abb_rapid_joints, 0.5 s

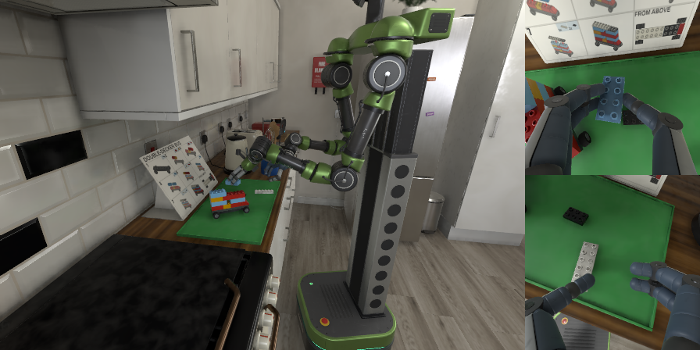R joints -6 -27 129 36 -71 66, 427 -137 975, 67 -3 -74, 16 -97 18, 43, tips 0 -31 130, 12 30 131, -12 29 131. L joints -19 8 104 37 -79 70, 598 -17 1021, 66 -17 -74, -40 -90 -15, 23, tips 0 20 144, 12 -18 145, -12 -22 146. Torso joints 729. Base. Camera 557 1092 1460, -8 -93 -35, -100 9 0
T_ROB_R: MoveAbsJ [-5.9,-26.6,128.7,36.1,-71.3,65.7], vmax, fine, tool0;
T_ROB_R: g_MoveTo 43.4;
T_ROB_R: Set_thumb [0.0,-31.0,130.1];
T_ROB_R: Set_index [11.5,29.8,130.6];
T_ROB_R: Set_middle [-11.5,29.4,130.6];
T_ROB_L: MoveAbsJ [-19.0,7.9,103.8,36.9,-79.2,70.3], vmax, fine, tool0;
T_ROB_L: g_MoveTo 23.0;
T_ROB_L: Set_thumb [0.0,20.2,143.8];
T_ROB_L: Set_index [11.5,-18.5,145.4];
T_ROB_L: Set_middle [-11.5,-21.5,146.4];
Set_torso [728.8];
Set_base [0.0,0.0,0.0];

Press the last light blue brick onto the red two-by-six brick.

T_ROB_R: g_MoveTo 43.8;
T_ROB_R: Set_thumb [0.0,-31.1,130.0];
T_ROB_R: Set_index [11.5,29.7,130.7];
T_ROB_R: Set_middle [-11.5,29.9,130.1];
T_ROB_L: MoveAbsJ [-20.4,3.2,113.9,18.6,-71.7,93.6], vmax, fine, tool0;
T_ROB_L: g_MoveTo 8.2;
T_ROB_L: Set_thumb [0.0,-5.7,131.7];
T_ROB_L: Set_index [11.5,1.4,137.5];
T_ROB_L: Set_middle [-11.5,3.3,135.6];
Set_base [0.0,-0.1,0.0];
